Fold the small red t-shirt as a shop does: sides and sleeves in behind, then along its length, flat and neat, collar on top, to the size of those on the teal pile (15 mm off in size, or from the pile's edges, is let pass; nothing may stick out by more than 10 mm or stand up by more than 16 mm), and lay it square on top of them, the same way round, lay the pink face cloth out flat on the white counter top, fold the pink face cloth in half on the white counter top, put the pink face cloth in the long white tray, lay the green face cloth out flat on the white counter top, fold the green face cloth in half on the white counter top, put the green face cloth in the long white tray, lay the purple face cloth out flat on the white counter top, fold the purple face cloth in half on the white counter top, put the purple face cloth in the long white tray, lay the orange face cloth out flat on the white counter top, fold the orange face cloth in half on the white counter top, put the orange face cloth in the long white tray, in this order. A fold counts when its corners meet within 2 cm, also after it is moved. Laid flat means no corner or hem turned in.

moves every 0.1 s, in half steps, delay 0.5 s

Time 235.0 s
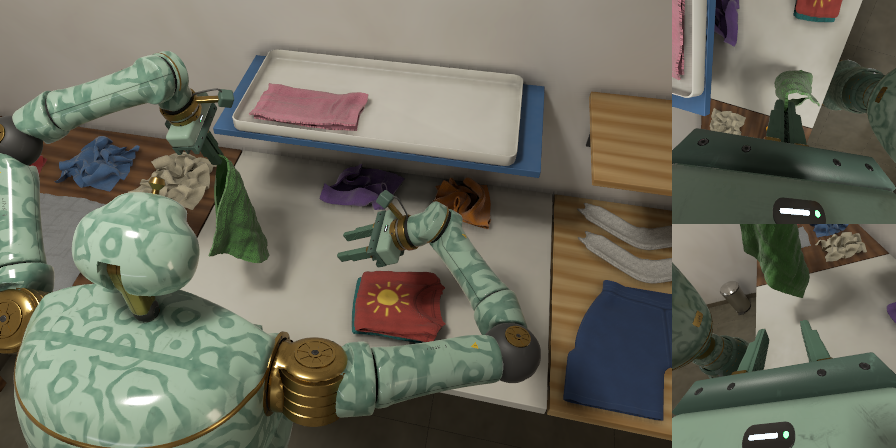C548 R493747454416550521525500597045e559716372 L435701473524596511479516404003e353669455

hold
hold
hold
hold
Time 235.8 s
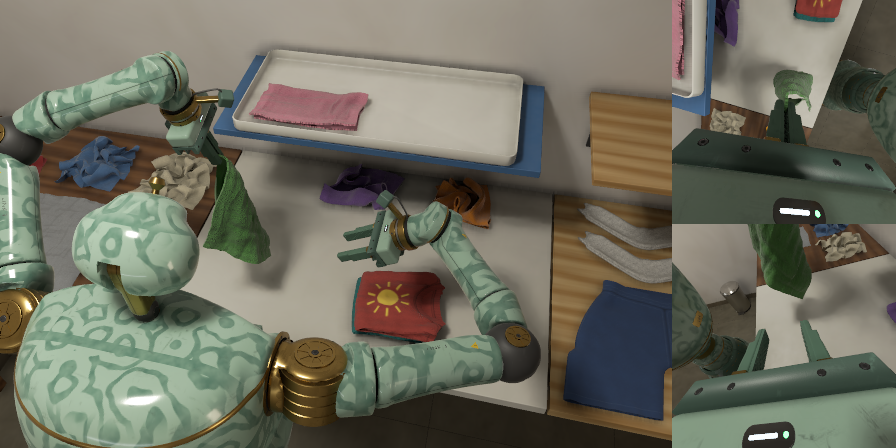C548 R493747454416550521525500597045e559716372 L435701473524596511479516404003e353669455

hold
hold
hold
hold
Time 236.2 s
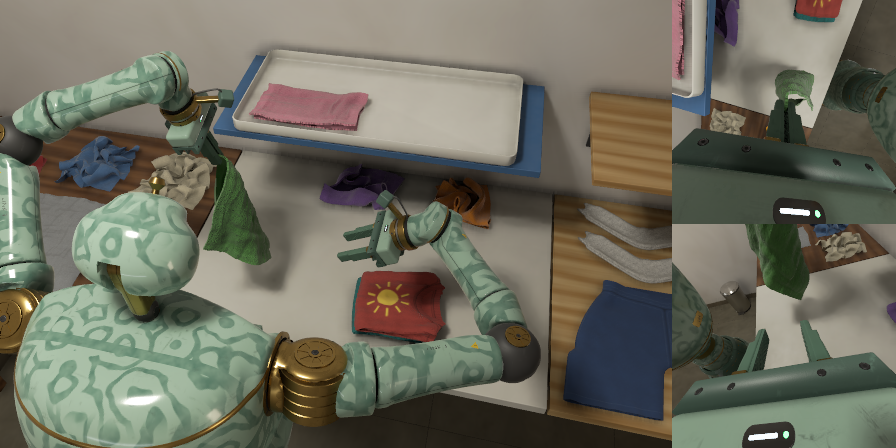C548 R493747454416550521525500597045e559716372 L435701473524596511479516404003e353669455

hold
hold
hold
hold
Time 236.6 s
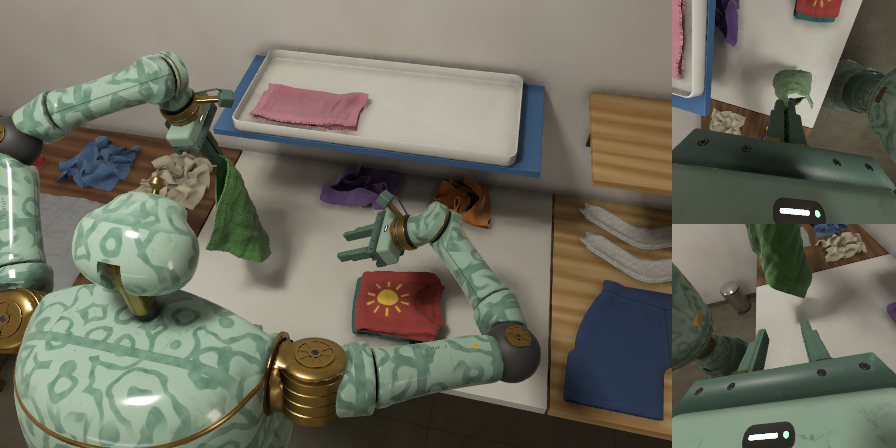C548 R493747454416550521525500597045e559716372 L435701473524596511479516404003e353669455

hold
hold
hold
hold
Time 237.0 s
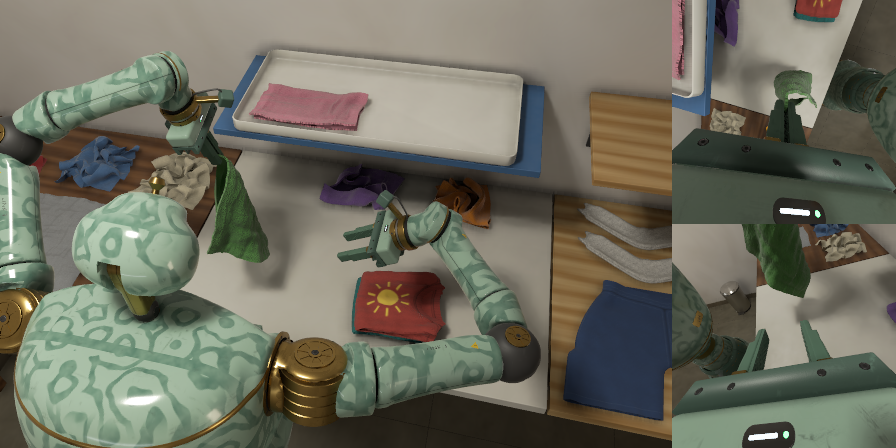C548 R493747454416550521525500597045e559716372 L435701473524596511479516404003e353669455

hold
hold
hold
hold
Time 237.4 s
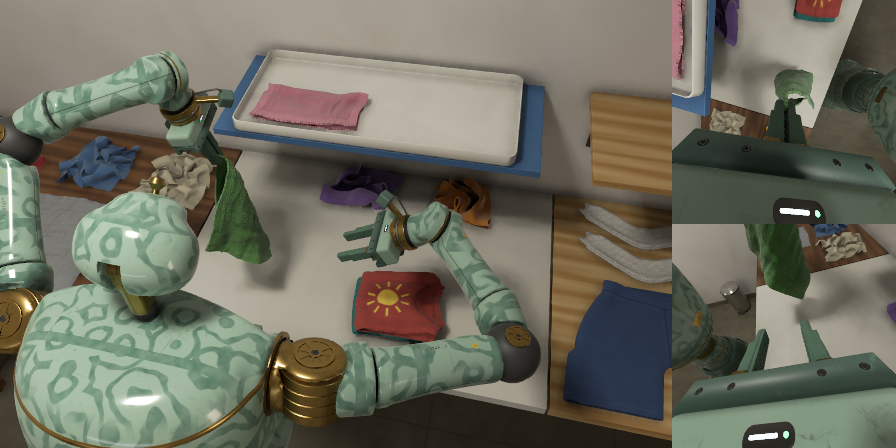C548 R493747454416550521525500597045e559716372 L435701473524596511479516404003e353669455

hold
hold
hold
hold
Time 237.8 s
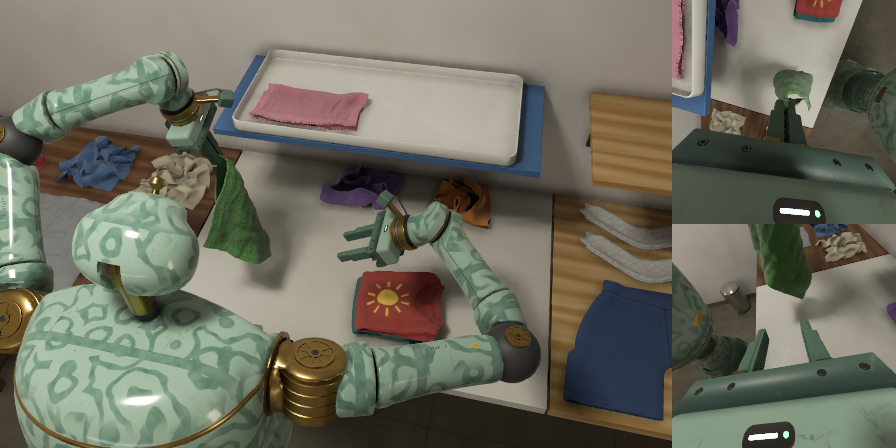C548 R493747454416550521525500597045e559716372 L435701473524596511479516404003e353669455

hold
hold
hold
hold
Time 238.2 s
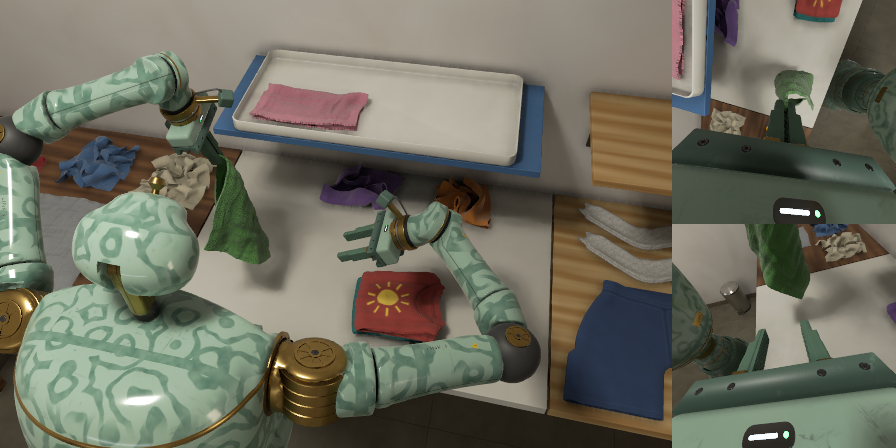C548 R493747454416550521525500597045e559716372 L435701473524596511479516404003e353669455

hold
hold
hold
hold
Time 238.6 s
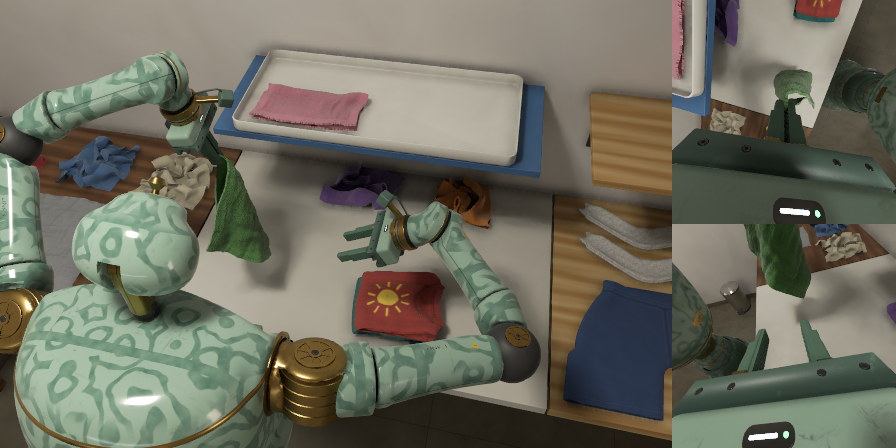C548 R493747454416550521525500597045e559716372 L435701473524596511479516404003e353669455

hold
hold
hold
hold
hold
